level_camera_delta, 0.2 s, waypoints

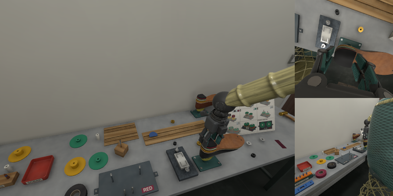R 308 540 446, 0 100 0, 96 0 28, 63. Base. Camera 737, 0 54 84, 100 0 0

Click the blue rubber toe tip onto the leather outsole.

R500496500500501500500 B500500500
